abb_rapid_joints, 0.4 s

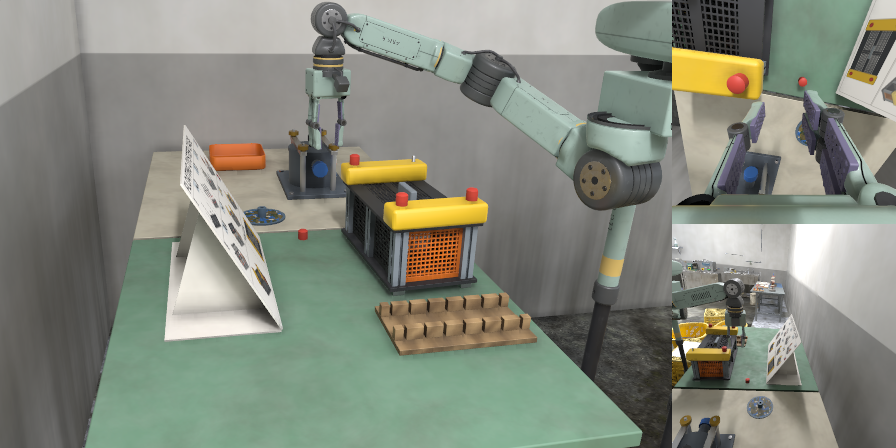R joints 72 110 -79 69 -75 107 -103, 704 -334 234, 0 1 -100, 97 25 0, 42. Torso joints 598. Base. Camera 898 1010 549, -15 -92 -35, -99 15 2
MoveAbsJ [71.9,109.8,-78.6,68.9,-74.5,107.4,-103.2], vmax, fine, tool0;
g_MoveTo 42.0;
Set_torso [597.8];
Set_base [0.0,0.0,0.0];

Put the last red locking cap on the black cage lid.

MoveAbsJ [64.5,106.2,-83.6,60.9,-78.6,103.0,-99.1], vmax, fine, tool0;
Set_base [-0.1,0.1,0.0];
